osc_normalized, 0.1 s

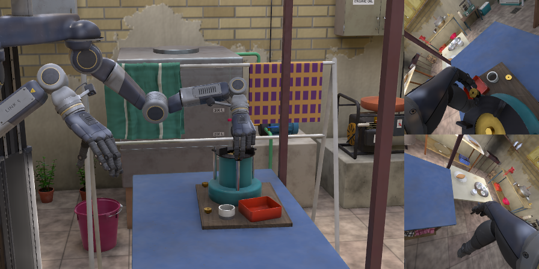R 463 -204 331, 0 0 -100, 100 0 0, 96, tips 15 -12 123, 21 106 124, 4 106 125, -13 107 122, -28 104 102. L 549 425 203, 0 0 -100, -56 83 0, 20, tips 14 -25 125, 24 -61 126, 7 -60 126, -10 -40 66, -22 -40 59. Base. Camera 1268 -1162 735, -46 85 -26, 88 48 -1

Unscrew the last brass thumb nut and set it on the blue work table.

[0.000, 0.000, 0.000, 0.000, 0.000, 0.000, -1.00, 0.000, 0.000, 0.000, 0.000, 0.000, 0.000, 0.000, 0.000, 0.000, 0.000, 0.000, 0.000, 0.000, 0.000, 0.000, 0.000, 0.002, -0.002, -0.001, 0.000, 0.323, 0.91, 0.001, -0.031, -0.009, -0.002, 0.029, -0.005, 0.000, -0.001, -0.009, 0.000, 0.000, -0.007, 0.000, 0.000, 0.000, 0.000, 0.000, 0.000]
